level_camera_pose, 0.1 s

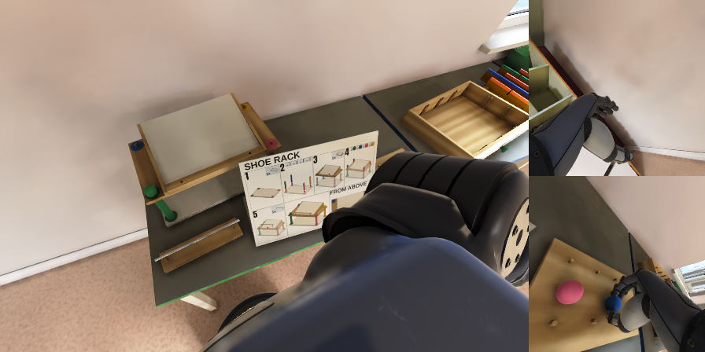R 512 729 501, 27 96 8, 0 -9 100, 25, tips 15 25 124, 24 66 125, 6 65 125, -9 40 63, -21 39 57. L -637 456 -121, -53 77 37, 63 64 -44, 78, tips 15 -1 124, 21 -93 126, 4 -93 125, -12 -94 122, -28 -95 107. Base. Head -40 56. Camera 764, 0 83 55, 100 0 0
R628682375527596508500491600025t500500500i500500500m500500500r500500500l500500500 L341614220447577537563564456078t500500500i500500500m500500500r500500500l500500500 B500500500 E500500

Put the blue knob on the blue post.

R628679375527596508500491600011t501513497i499495499m500494498r500500498l501500498 L341614220447577537563564456077m500501500l500500501
